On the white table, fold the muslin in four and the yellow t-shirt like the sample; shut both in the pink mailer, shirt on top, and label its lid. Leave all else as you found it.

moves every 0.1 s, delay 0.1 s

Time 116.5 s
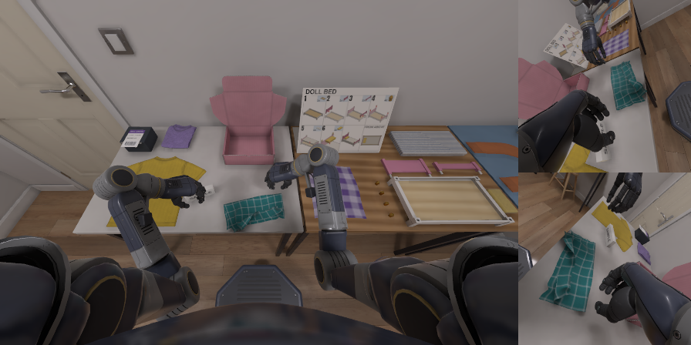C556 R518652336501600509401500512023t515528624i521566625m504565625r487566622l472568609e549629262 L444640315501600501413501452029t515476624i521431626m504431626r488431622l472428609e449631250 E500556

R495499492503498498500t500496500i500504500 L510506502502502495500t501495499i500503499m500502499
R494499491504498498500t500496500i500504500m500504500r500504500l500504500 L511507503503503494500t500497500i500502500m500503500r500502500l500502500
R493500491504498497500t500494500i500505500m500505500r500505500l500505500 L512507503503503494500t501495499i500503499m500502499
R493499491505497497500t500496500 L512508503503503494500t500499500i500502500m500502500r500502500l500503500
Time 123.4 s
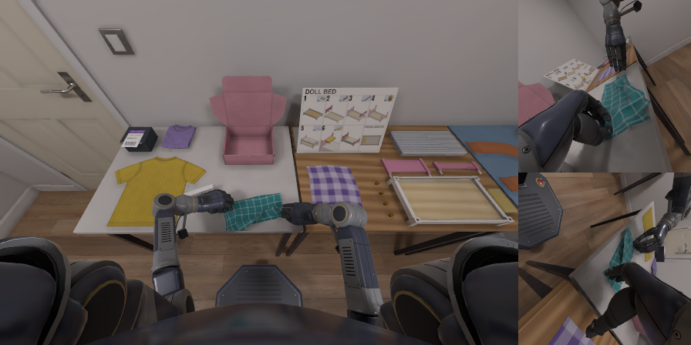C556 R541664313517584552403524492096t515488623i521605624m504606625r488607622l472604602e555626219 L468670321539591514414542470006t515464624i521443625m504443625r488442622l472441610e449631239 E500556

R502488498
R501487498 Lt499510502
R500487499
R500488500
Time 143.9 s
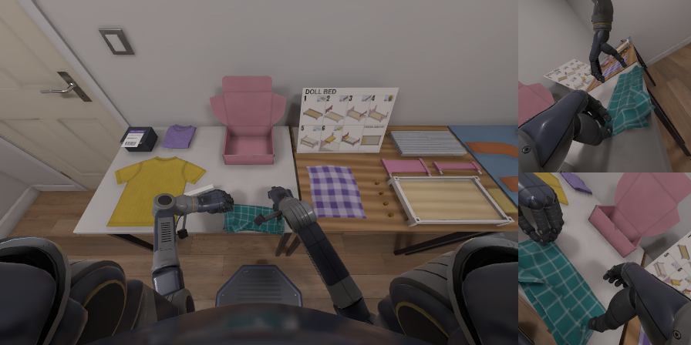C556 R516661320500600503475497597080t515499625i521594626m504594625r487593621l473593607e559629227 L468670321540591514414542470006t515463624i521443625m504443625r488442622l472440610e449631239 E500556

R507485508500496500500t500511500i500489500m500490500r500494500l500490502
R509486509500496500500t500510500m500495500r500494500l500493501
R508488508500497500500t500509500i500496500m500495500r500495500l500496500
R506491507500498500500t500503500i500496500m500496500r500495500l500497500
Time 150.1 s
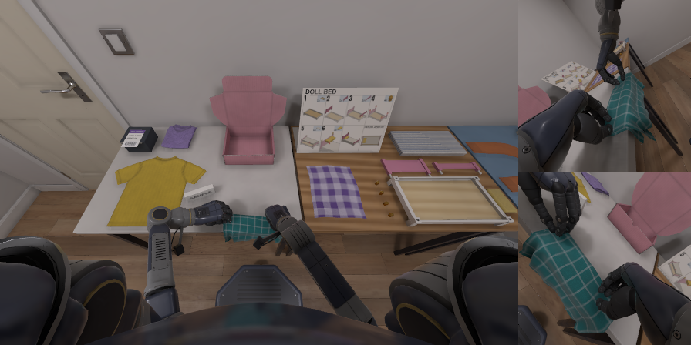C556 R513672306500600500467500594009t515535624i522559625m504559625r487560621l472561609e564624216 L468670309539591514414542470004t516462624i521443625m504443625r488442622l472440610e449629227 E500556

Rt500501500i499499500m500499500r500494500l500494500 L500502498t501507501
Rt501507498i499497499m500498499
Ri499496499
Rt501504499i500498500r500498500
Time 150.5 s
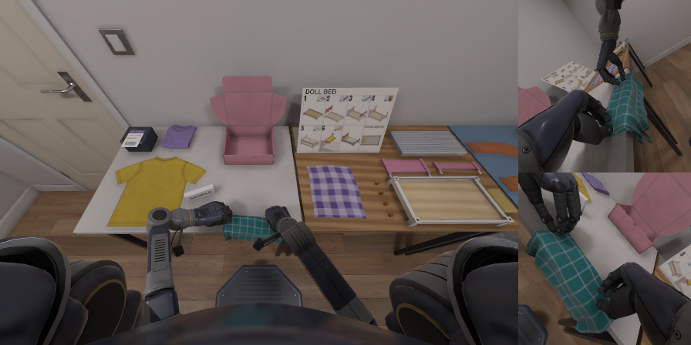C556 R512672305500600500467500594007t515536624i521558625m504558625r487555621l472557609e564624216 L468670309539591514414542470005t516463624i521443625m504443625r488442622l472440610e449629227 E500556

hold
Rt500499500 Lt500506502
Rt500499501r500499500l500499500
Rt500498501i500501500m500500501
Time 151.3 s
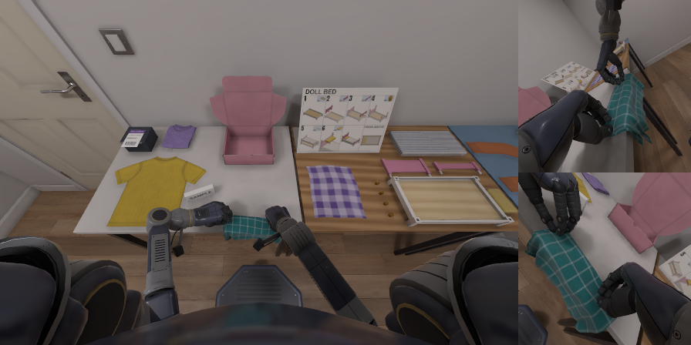C556 R512672306500600500467500594002t516539623i521556625m504557625r487552621l472554609e564624216 L468670309539591514414542470005t515463624i521443625m504443625r488442622l472440610e449629227 E500556

R501503503 L500501502
R502503505 L501501504500499500500t499506501
R503503507500499499500 L501501506
R503503508m500499500r500499500 L501501508t498505501
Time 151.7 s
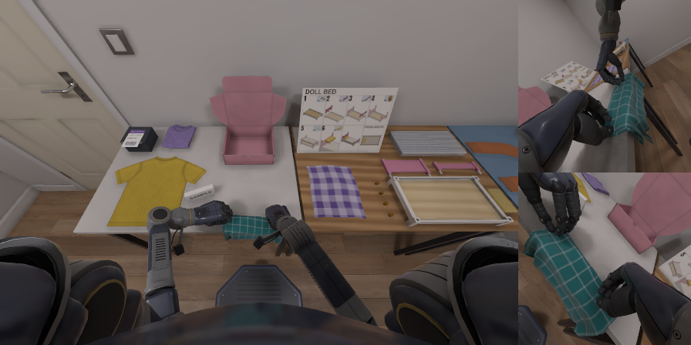C556 R513672307500600500467500594004t516537624i521556625m504556625r487552621l472554609e564625217 L468670310539591514414542470006t517464624i521443625m504443625r488442622l472440610e449629228 E500556

R503502509500499500500l500499500 L502501509500499500500
R503502511 L502500510t497504501
R503502512500499500500 L502500510500499500500t497503501
R503502513 L502500511500499500500
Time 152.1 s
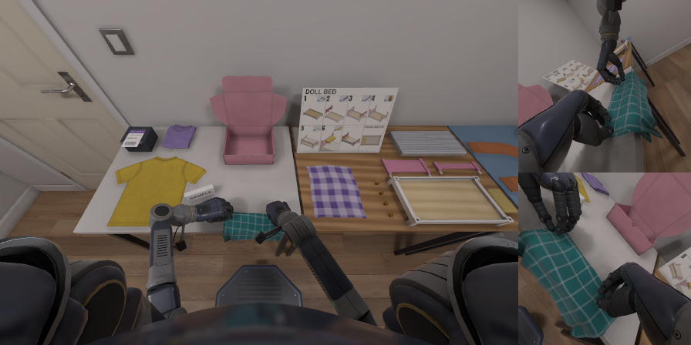C556 R514671311500600500465500594004t516537624i521556625m504556625r487551621l472553609e562626220 L469670313539591514415542469007t516465624i521443625m504443625r488442622l472440610e449630230 E500556

R503503513500499500500 L502500511500499500500t498502501
R503503513 L503500511500499500500t498502501
R504502514500499500500 L503499512500498500500t499501500
R504502515500498499500 L503499512
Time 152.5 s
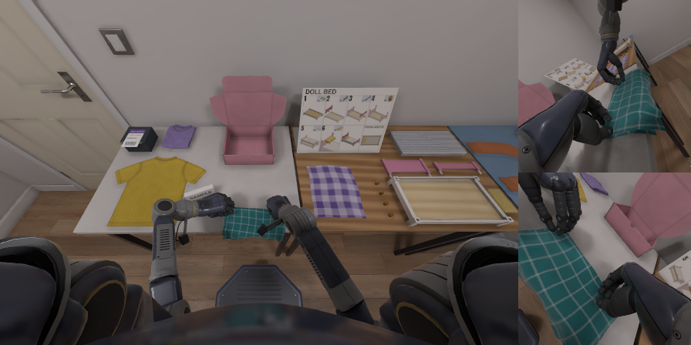C556 R514672317500600500464500593004t516537624i521556625m504555625r487551621l472553609e560628224 L470670318539591515415542467007t514465625i521443625m504443625r488442622l472440610e449630234 E500556

R504502515 L502499513501499500500
R504502515500499500500 L502499512501499500500t500499500
R504502514500499500500 L503499511500498500500t501498500
R504503514500498500500 L503498512
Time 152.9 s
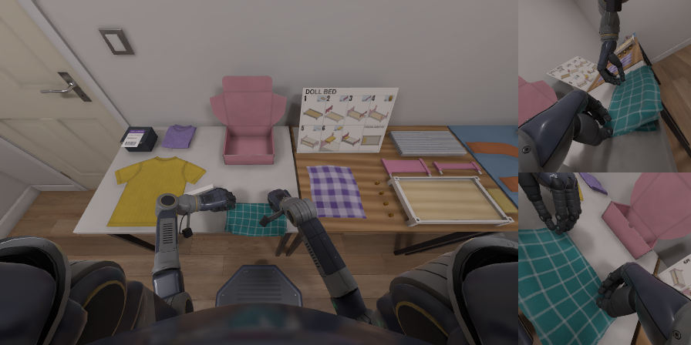C556 R516671323500600499462501592004t516537624i521556625m504555625r487551621l472553609e558629229 L471670324539591516416542466008t514466625i521443625m504443625r488442622l472440610e449631238 E500556

R504502514 L503499512500499500500
R503502513500499500500 L503499511500499500500
R503502513501499500500 L502499510500499500500
R503502512501499500500 L502499510501498500500
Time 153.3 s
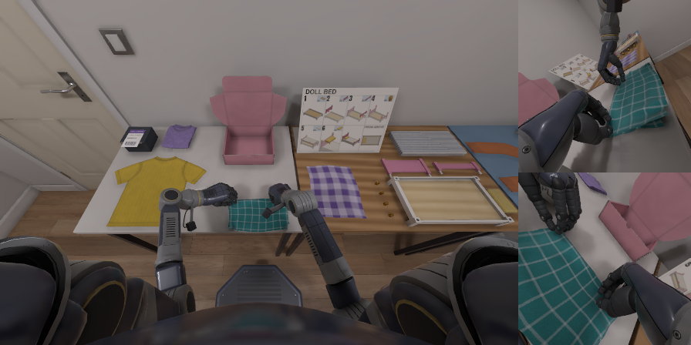C556 R517671329500600499460501592004t516537624i521556625m504555625r487551621l472553609e556630235 L472669329539591516417542464006t515464625i521443625m504443625r488442622l472440610e449631242 E500556

R503502511500499500500 L502499509
R503502510500499500500 L502499508500499500500
R503502510 L502500508
R503502508 L503501507500499500500
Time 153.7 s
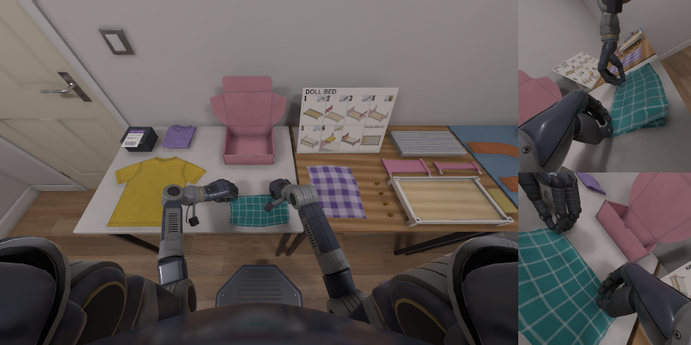C556 R518671334500600499458500591004t516537624i521556625m504555625r487551621l472553609e554631239 L473669333538591517417542462006t515464625i521443625m504443625r488442622l472440610e449631245 E500556

R502502507500499500500 L503502506
R502502505 L502501505
R502502504 L501500503
R501502502 L501500502
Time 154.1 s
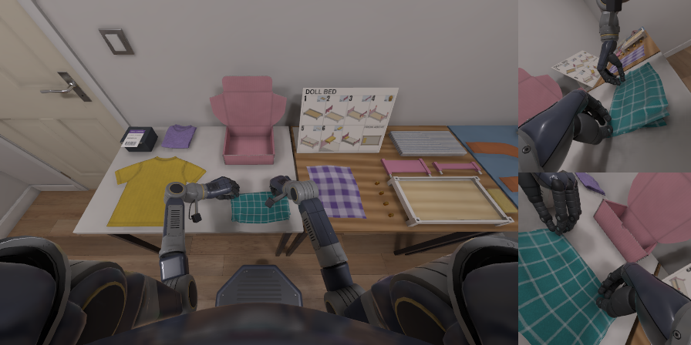C556 R518671338500600499457500590004t515537624i521556625m504555625r487551621l472553609e553631242 L474670336538591517418542462006t515464625i521443625m504443625r488442622l472440610e449631247 E500556

R501503501
hold
Lt500499500
hold
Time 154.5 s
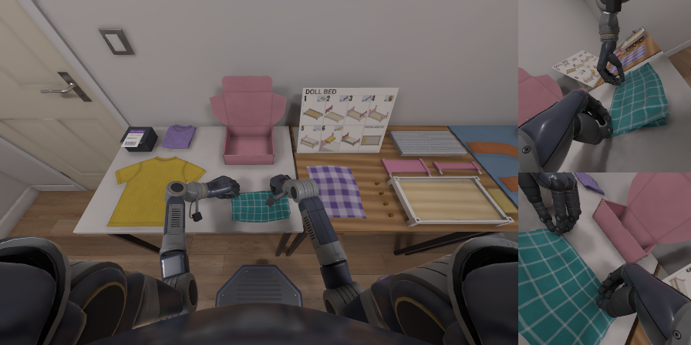C556 R519671339500600499457500591004t515537624i521556625m504555625r487551621l472553609e553631243 L474670337538591517418542462005t515463625i521443625m504443625r488442622l472440610e449631248 E500556

hold
R501501499r500501500l500501500 L500497500t500501500i500499500
R501498499t500499500i500502501m500502501r500504500l500505500 L499493500t500503500i500497500m500497500r500497500l500497500
R501493499t500497500i500504501m500504500r500508500l500507500 L499488499
R500488499t500496500i500504500m500505500r500509500l499508500 L499484499500499501500t500503500i500497500m500497500r500497500l500497500
R500485499t500496500i500504500m500505500r500507500l500507500 L499482498499496502500i500498500m500498500r500498500
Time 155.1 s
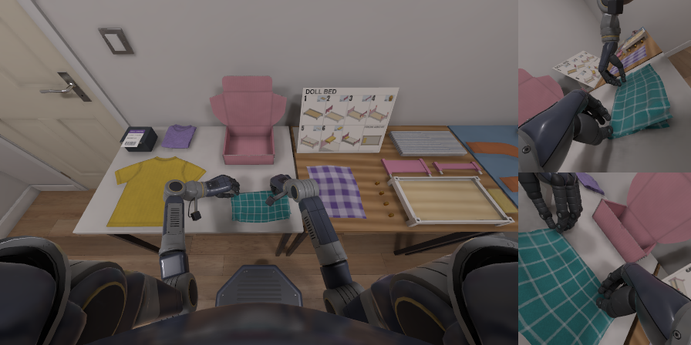C556 R519670338500600499457501590007t515536624i521558625m504557625r487555621l472557609e553631242 L474667337538591517418542462009t515465625i521441625m504441625r488440622l472438610e449631247 E500556

R500484498t500497500r500505500l501505500 L500483496497493504500t500503500i500497500m500497500r500497500l500498500
R501485496500501500500t500498500i500502500m500502500l501504500 L502485493496491505500i500498500m500498500r500498500
R503487493500502500500t500498500i500502500m500502500r500503500l500503500 L502486491496490506500t500503500i500498500m500498500r500498500l500497500
R504488489500502500500t500498500l500502500 L502487489496489506500
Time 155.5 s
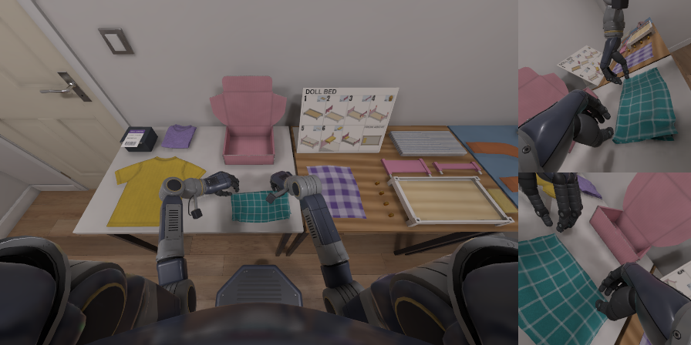C556 R519664338500600500458500591015t515532624i521562625m504562625r487563621l473564609e553631243 L473660336531593517420536452016t515468625i521438625m504438625r488437622l472436610e449631243 E500556

R505488487501502499500t500497500i500502500m500502500r500502500l500502500 L502488486496489506500t500502500i500498500m500498500r500498500l500498500
R506489484500502499500t500498500 L502489484495489506500
R506490483500502500500t500498500i500502500m500502500r500502500l500502500 L502490484495489506500t500502500i500497500m500498500r500498500l501498500
R507491483500502500500i500502500m500502500 L502492485496489506500i500498500m500498500r500498500
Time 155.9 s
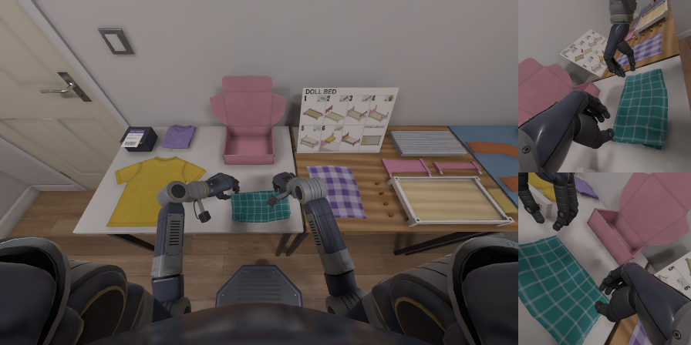C556 R521659333501600500461500592020t515529624i521564625m504564625r487565621l472567609e554631239 L473655330520597515426525437020t514470625i521436625m504436625r488435622l472433610e447630235 E500556

R507491484500502500500t500498500i500502500m500502500r500502500l500502500 L501493486496489506500t501502500i500498500m500498500r500498500l500498500
R506492485 L501494487495489505500
R505493485500501500500i500501500m500501500 L502495487495488504500t500502500i500499500m500499500r500499500l500499500
R504493484500501500500t500499500i500501500 L503495487496488503500
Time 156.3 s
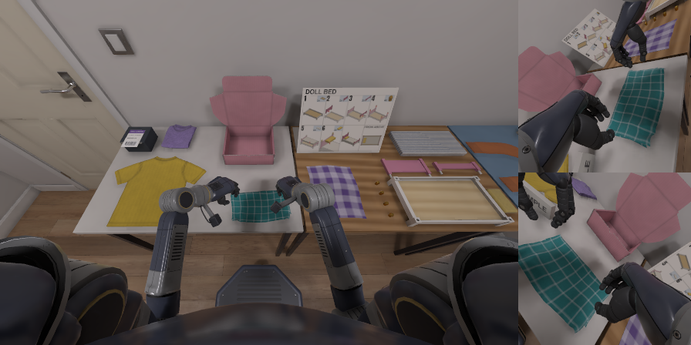C556 R524655326500600500463500593024t515527624i521566625m504566625r487567621l472569609e556630233 L473652324509599511436514424024t515473625i521434625m504434625r488433622l472431610e445629228 E500556

R504492484500501500500t500499500i500501500m500501500r500501500l500501500 L503495487496488502500i500499500m500499500r500499500l500499500
R504493484500501500500 L504496487496488502500
R504494484500502500500t500499500i500501500m500501500l500501500 L505497488496488503500t500501500i500499500m500499500r500499500l500499500
R504495485 L504498489496489502500
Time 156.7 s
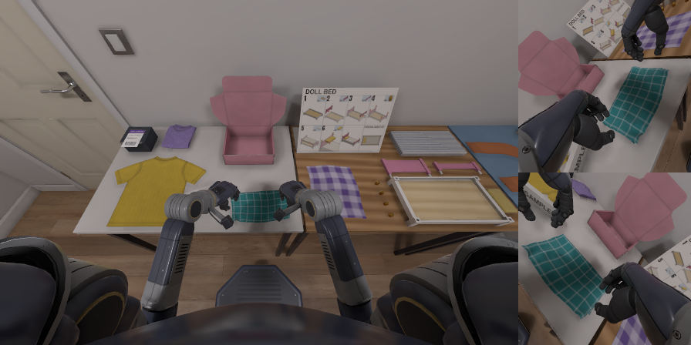C556 R526652319500600501465500594026t515526624i521567625m504567625r487568621l472570609e557629226 L475650319504600506451507413026t515474625i521433625m504433625r488432622l472430610e443628224 E500556

R503496487 L503498491497491502500
R502497491 L502499493498494502500
R501498494 L502499495498496501500
L501500497499498500500
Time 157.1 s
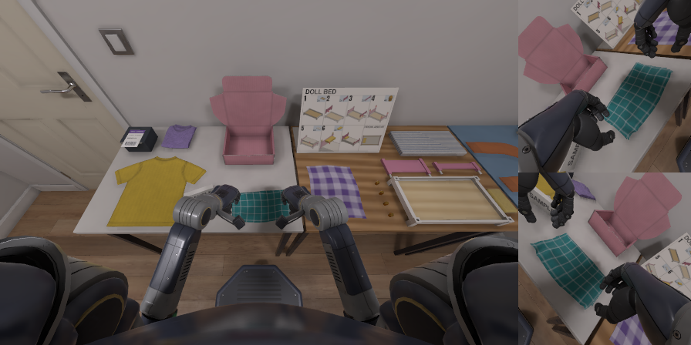C556 R527650314500600501466500594027t515526624i521568625m504568625r487568621l472570609e559627221 L476650315500600501463501407028t515474625i521432625m504432625r488431622l472430610e442628223 E500556

hold
R500500499
hold
R500500499500501500500
hold
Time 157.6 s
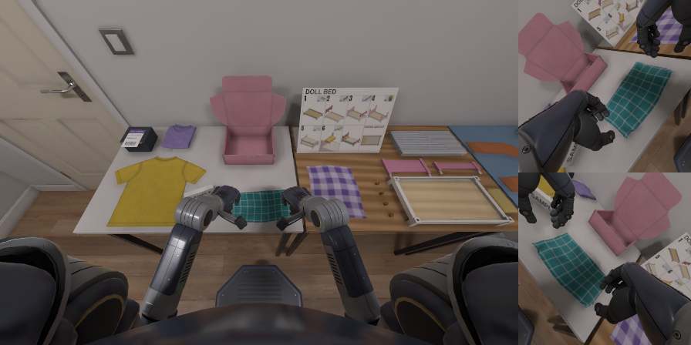C556 R527650313500600500466500594027t515526624i521568625m504568625r487568621l472570609e559627221 L476650314500600500465500406028t515475625i521432625m504432625r488431622l472430610e441627223 E500556

R500500500500499500500t500499500r500501500l500501500
R499499500500498500500 L499499499
R497499501500497500500i500501500m500501500 L497498499
R495500502500495500500 L495498498
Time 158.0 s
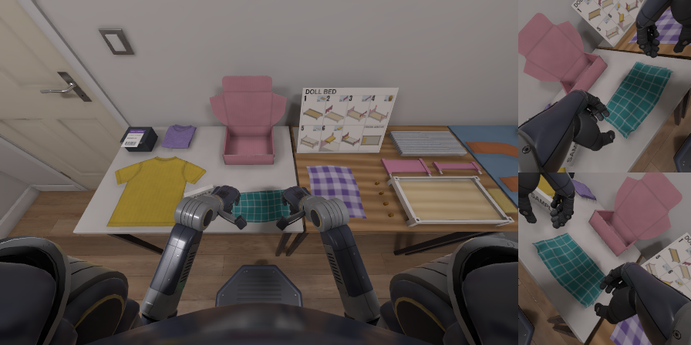C556 R527650314500600500466500594028t515525624i521568625m504568625r487569621l472571609e559627221 L476650314500600500465500406028t515475625i521432625m504432625r488431622l472430610e441627223 E500556

R494500503500493500500t500499500i500501500m500502500r500501500l500501500 L493498498500501500500l500499500
R492500504500492500500i500501500m500501500 L491497497
R491500505500490500500t500498500i500502500m500502500r500502500l500502500 L490497497500501500500
R490500505500488500500m500501500 L489496496500501500500
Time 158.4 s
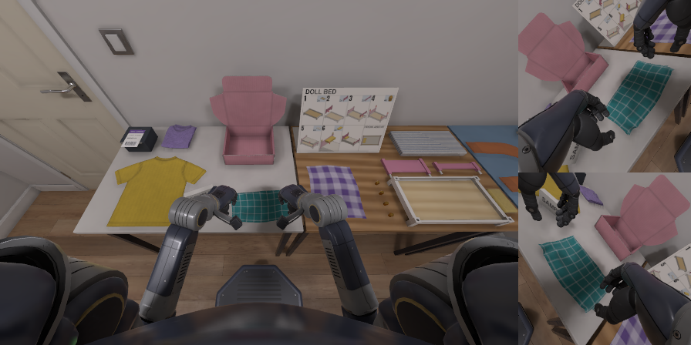C556 R524650315500600500457500590030t515525624i521569625m504570625r487570621l472572609e558628224 L473649314500600500464500407028t515474625i521432625m504432625r488431622l472429610e442627222 E500556

R489500505501488501500t501498500i500502500m500502500r500502500l500502500 L489496496500502500500
R489500505501488501500 L489496496
R490500505500487500500t500498500i500502500m500502500r500502500l500502500 L489496496500501500500t500501500i500499500m500499500r500499500
R490501505500487500500i500501500 L489496496500501500500
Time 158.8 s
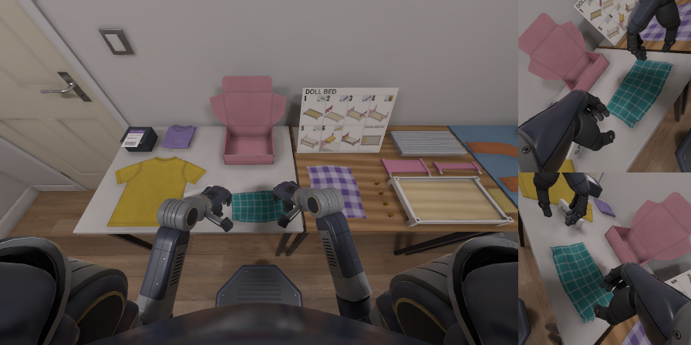C556 R520651318500600501441499581034t515523624i521572625m504572625r487572622l472574609e556630230 L468647312500600500462500407028t515475625i521432625m504432625r488431622l472429610e443627220 E500556

R490501505500488501500t500498500i500502500m500502500r500502500l500502500 L489496496500502500500
R491501504500488501500i500501500m500501500 L489496495
R491501504501488500500t500498500i500502500m500502500r500502500l500502500 L489495495500501500500
R491501504501488500500i500501500m500501500 L489496495500501500500
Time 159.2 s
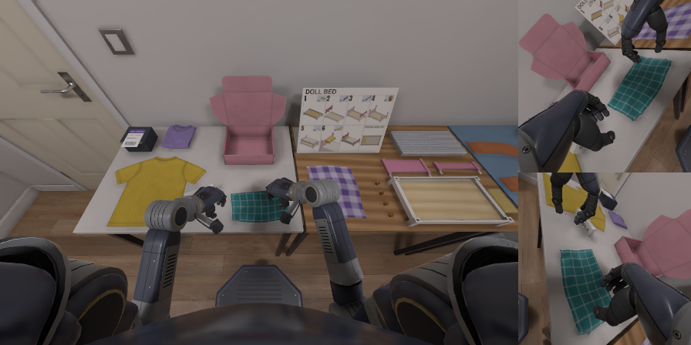C556 R515651320499600500427499568038t515521624i521574625m504574625r487574622l472576609e554631237 L463646311500600500460500408029t515475625i521431625m504431626r488431622l472429610e444626218 E500556

R491501504500487501500t500498500i500502500m500502500l500502500 L489496495500501500500l500499500
R492501503500487501500i500501500m500501500 L489496495500501500500
R491502503500488500500t500498500i500501500m500501500r500501500 L489496495500502500500
R491502503500488500500 L490496494
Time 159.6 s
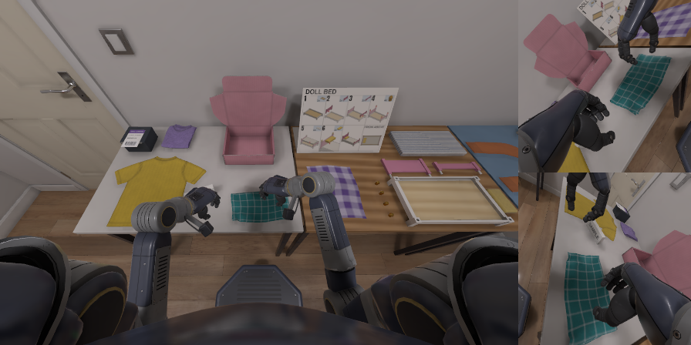C556 R511652322498600501415498552042t515519624i521575625m504576626r487576622l472578609e552631243 L459644309500600500459500409029t515475625i521431625m504431626r488431622l472428610e445626217 E500556

R490503503500488500500t500498500i500501500m500501500r500502500l500501500 L490495494500501500500m500499500
R490504503500488500500i500501500 L490496494500501500500
R490505503500487500500i500502500m500502500l500502500 L489496495500502500500t500502500i500499500m500499500r500499500l500499500
R491506503500487500500t500499500 L489496495
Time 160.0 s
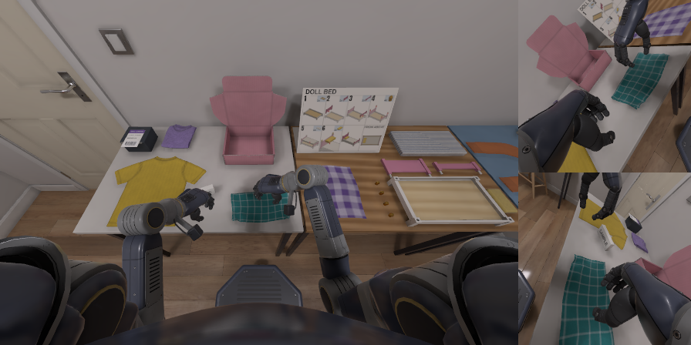C556 R507654324499600500407499536044t515517624i521576625m504576626r487577622l472579609e551631249 L454642307500600500457501410030t515475625i521431625m504430626r488431622l472428610e446625216 E500556

R491506503500488500500t500499500r500501500 L490495495500502500500i500498500m500499500r500498500l500498500
R492507502500488501500 L490495493m500499500
R493508501501488501500t500498500i500501500m500501500r500502500l500501500 L490496493500502500500t501502500i500498500m500498500r500498500l500498500
R495509501501488500500 L491496493500502501500
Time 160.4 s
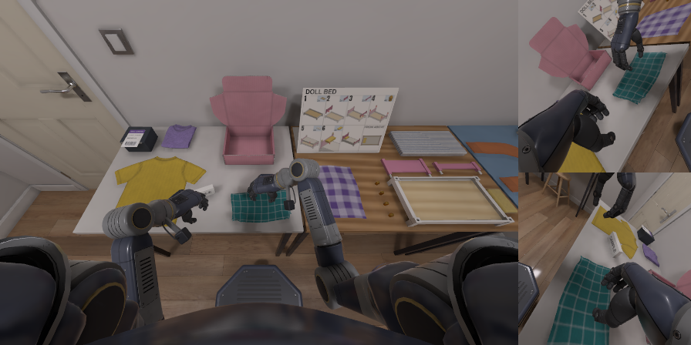C556 R503657326498600500401498517047t515516624i521578625m504578626r487578621l472580609e549630255 L449640305501600501454501411033t514477625i521429625m504429626r488429622l472427610e448626217 E500556

R496510501500488500500i500502500m500501500l501502500 L491496493500502501500t500502500i500498500m500498500r500498500l500498500
R498511500500489500500i500501500 L490496493500502500500
R499513500500493500500 L490496493499502500500t500501500m500499500
R500515499500497500500 L492496494499502500500i500499500m500499500
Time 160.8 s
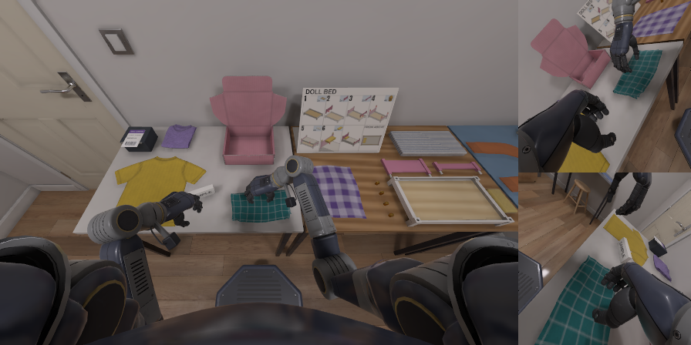C556 R501661326498600500400498499049t514515624i521579625m504579626r487579621l473582609e548629260 L445639302500600501452501412037t515479625i521427625m504427626r488427622l472425610e450626218 E500556

R501516499 L493496494t500501500r500499500l500499500
R501515499 L494497495500501500500
R501511499 L496498496
R500507499 L498499497500501500500
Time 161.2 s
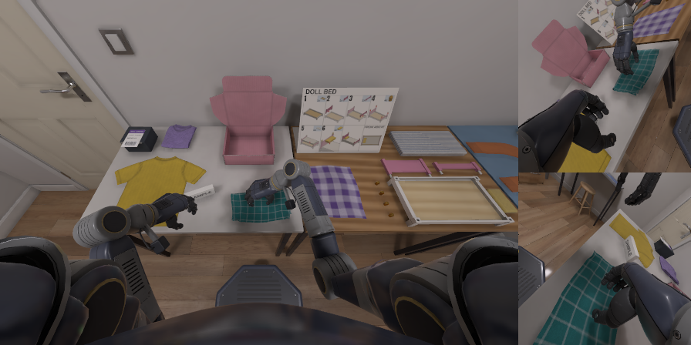C556 R501668326498600499400498496049t515515624i521579625m504579626r487579621l473582609e548630259 L441637300500600500450500414039t515480625i521426626m504426626r487426622l472424610e451627220 E500556

R500504500 L499499498
hold
hold
hold
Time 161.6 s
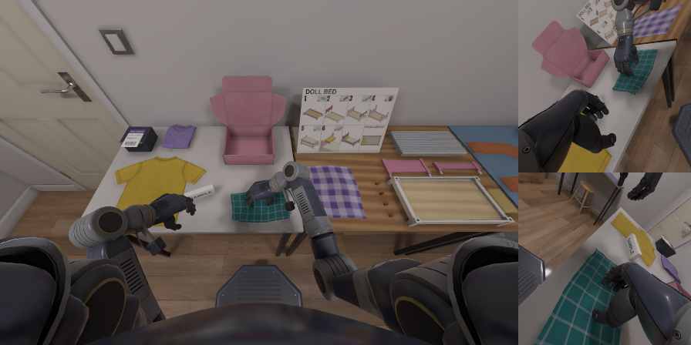C556 R501670326498600500400498497049t515515624i521579625m504579626r487579621l473582609e549630259 L441637299500600500449500414039t515480625i521426626m504426626r487426622l472424610e451627221 E500556

hold
R500501499
R500502499
hold
R501501499
R501502499
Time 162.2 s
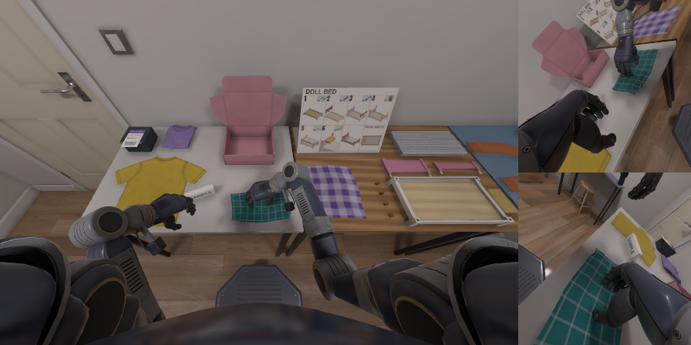C556 R501671326498600500400498497049t515515624i521579625m504579626r487579621l473582609e549630259 L441637299500600500449500414039t515480625i521426626m504426626r487426622l472424610e451627221 E500556

hold
R500502499
Rt501499500
R501503499
hold
Rm500501500
Rt500503500i500498500m500499500r501494500l500493500
Rt501509500i500495500m500497500
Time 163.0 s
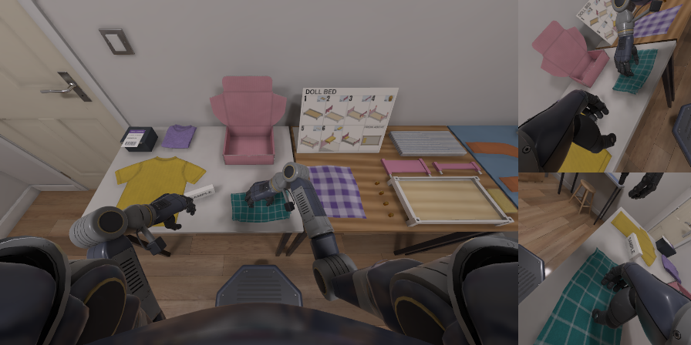C556 R501672327499600500400499496050t515515624i521579625m504579625r487579621l473582609e549630259 L441637300500600500449500414039t515480625i521426626m504426626r487426622l472424610e451627221 E500556

Rt501514498i500493499m500496499
Ri500494499m500496499r500497500l500498500
Rt501512498i499494499m500495499r500496500l500497500
Rt500504500i500497500r500496500l500496500
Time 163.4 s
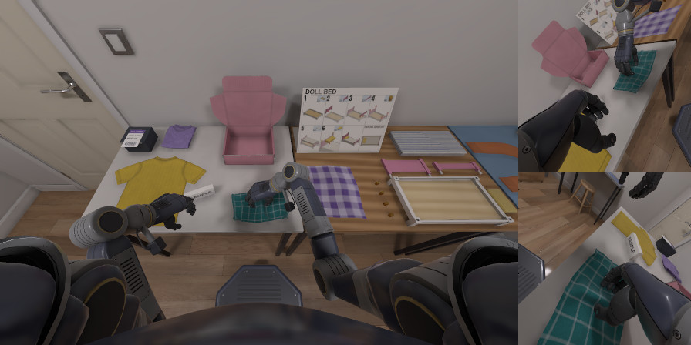C556 R501672327499600500400499497034t516525623i521573625m504575624r488573622l473575609e548630259 L441637300500600500449500414039t515480625i521426626m504426626r487426622l472424610e451627221 E500556

Ri500497500m500497500r500496500l500496500
R501502499t500497501r500497500l500496500
R501503499r500497500l500497500
Rt499496502i500500501m500499501
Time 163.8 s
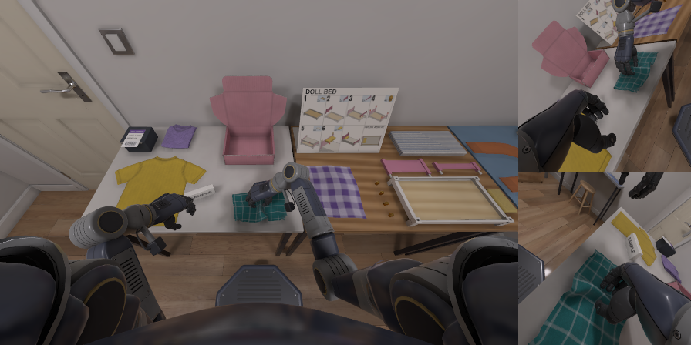C556 R501672327498600500400498497026t516530622i521570624m504571624r488568622l473570609e549630259 L441637300500600500449500414039t515480625i521426626m504426626r487426622l472424610e451627221 E500556

hold
Rt499494502i500501501m500500501r500502500l500502500
Rt499493501r500505500l500504500
Rt499492501
Rt499495501i500499500m500498500r500501500l500501500
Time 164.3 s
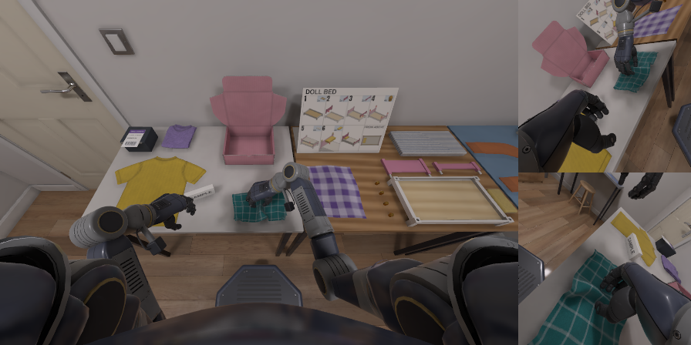C556 R501672327498600500400498497028t516528624i521570625m504571625r488570622l473572609e549630259 L441637300500600500449500414039t515480625i521426626m504426626r487426622l472424610e451627221 E500556

Rt499496501m500497500l500499500
R501503499t500501501i500498500m500499500r500494500l500494500
Rt501511498i500493499m500497499r500494500
Rt502520494i500488497m500495498l500495500
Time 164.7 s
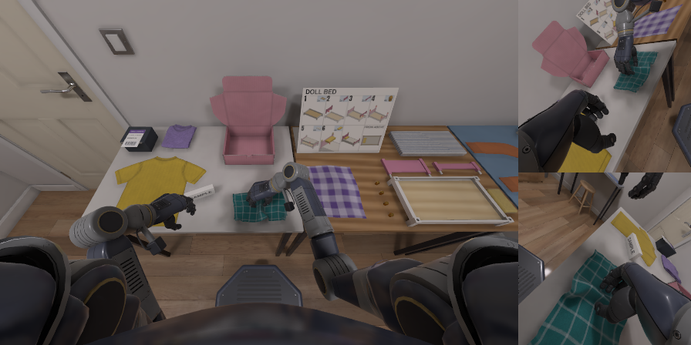C556 R501671327498600500400498497026t516527624i521568625m504569625r488567622l472569609e549630259 L441637300500600500449500414039t515480625i521426626m504426626r487426622l472424610e451627221 E500556

Rm500494498r500497500l500497500
Rr500497500l500497500
R501502498t500502500m500498501
Rt499498501i500499500r500497500l500498500
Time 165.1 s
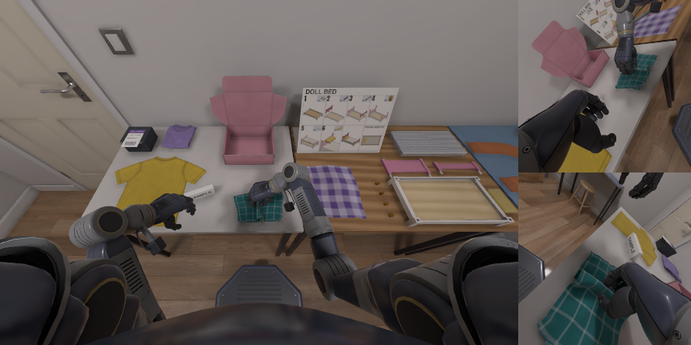C556 R501672327498600500400498497003t517544619i521559623m504563623r488563622l472564609e549630259 L441637300500600500449500414039t515480625i521426626m504426626r487426622l472424610e451627221 E500556

R501503499t499496502i500500501m500500501l500498500
Rt499495502i500501501r500498500l500498500
Rt499494502i500502501m500501501
Rr500498500l500499500
Rt500496502l500499500
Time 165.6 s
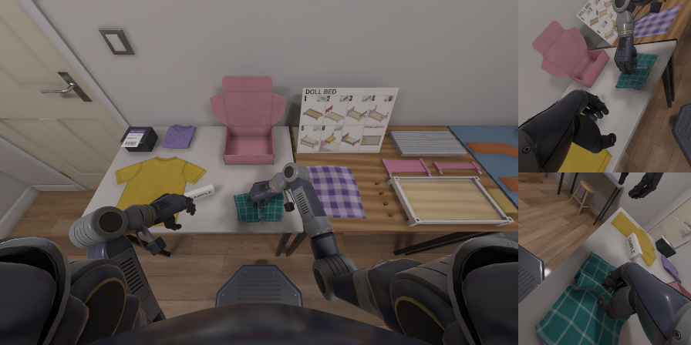C556 R501672327498600500400498497007t516538622i521559624m504562624r488560622l472562609e549630259 L441637300500600500449500414039t515480625i521426626m504426626r487426622l472424610e451627221 E500556

Rt500501501i500500501m500500501
Rt501508498i500496499m500498500
Rt502516493i499491497m500495499l500499500
Rt502517493i499490497m500494499r500499500l500498500
Rt502519491i499488496m500494498
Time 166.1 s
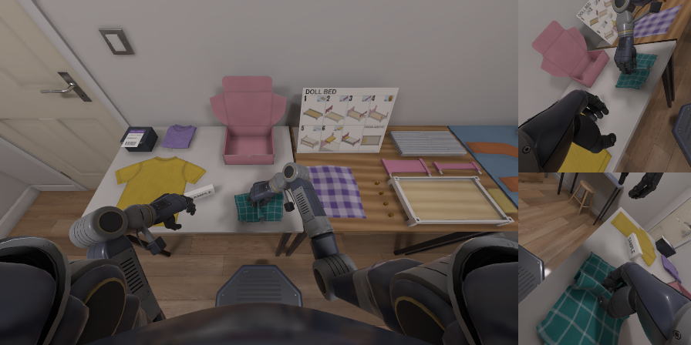C556 R501672327498600500400498497002t516542621i521558623m504560624r488558622l472561609e549630259 L441637300500600500449500414039t515480625i521426626m504426626r487426622l472424610e451627221 E500556

Rt503520490r500498500
Rt504525487i500484494m501494498r500498500l500498500
hold
Rt504526486i499483493m501493497r500498500
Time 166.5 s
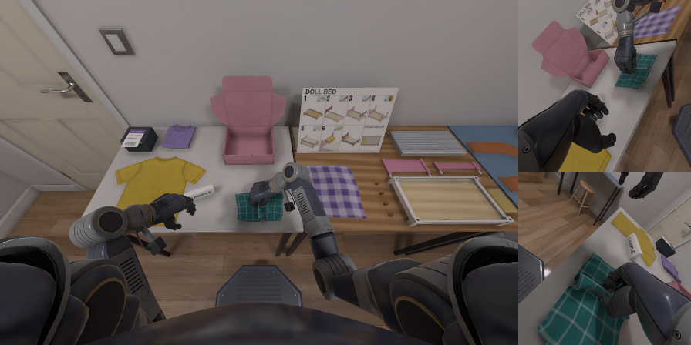C556 R501672327498600500400498497000t516543621i522557624m504558624r488556622l472558609e549630259 L441637300500600500449500414039t515480625i521426626m504426626r487426622l472424610e451627221 E500556

Rt503527486i498482493m500492497l500499500
hold
Rt503527485m500491497r500498500l500499500
R501504497t503528484i496482492m500490496l501498500
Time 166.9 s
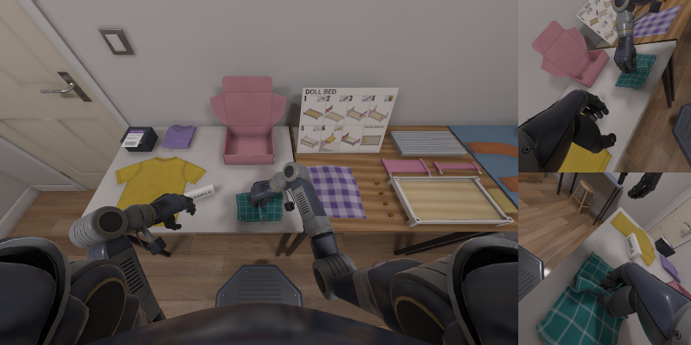C556 R501672327498600500400498497000t517543622i525557625m504558625r488554622l472556609e549630259 L441637300500600500449500414039t515480625i521426626m504426626r487426622l472424610e451627221 E500556

hold
Ri495482492r500498500
Rl500499500
Rt503529484
Ri499480492
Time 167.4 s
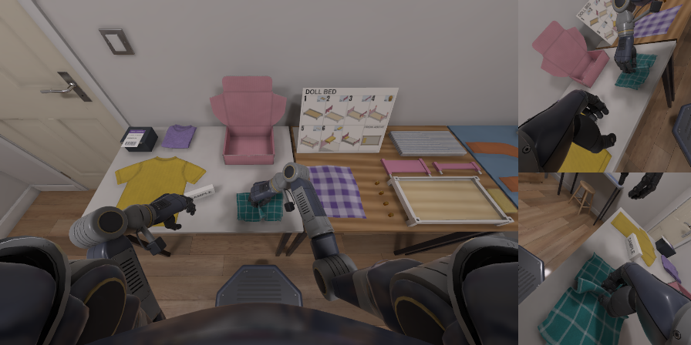C556 R501672327498600500400498497000t515543622i520557625m504557624r488553622l473555609e549630259 L441637300500600500449500414039t515480625i521426626m504426626r487426622l472424610e451627221 E500556

hold
hold
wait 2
R501502499
R501500499m501491496
